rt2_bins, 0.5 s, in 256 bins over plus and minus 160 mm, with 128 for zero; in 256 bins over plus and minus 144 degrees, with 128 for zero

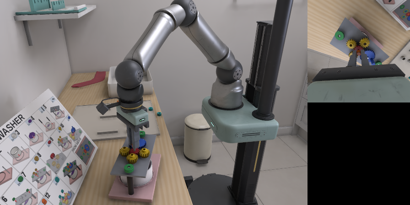R 494 376 948, 0 0 -100, 49 -87 0, 13. Base. Camera 489 995 1372, -9 -90 -42, -99 11 -3

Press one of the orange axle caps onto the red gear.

0 129 128 120 128 128 128 255 128 128 128
